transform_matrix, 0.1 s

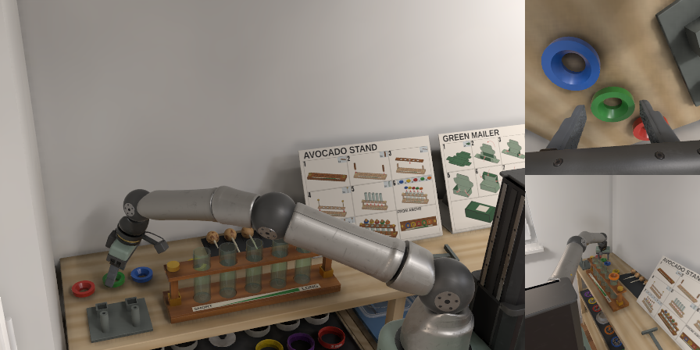R 664 -485 33, 30 -17 -94, 50 87 0, 65. Base. Camera 764 865 985, -30 -84 -45, -95 33 3
matrix: -0.814 0.500 0.296 0.664 0.469 0.866 -0.173 -0.485 -0.343 -0.002 -0.939 0.033; gripper: 0.065
base: 0.000 0.000 0.000

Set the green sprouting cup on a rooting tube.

matrix: -0.812 0.502 0.298 0.667 0.472 0.865 -0.172 -0.486 -0.344 0.001 -0.939 0.023
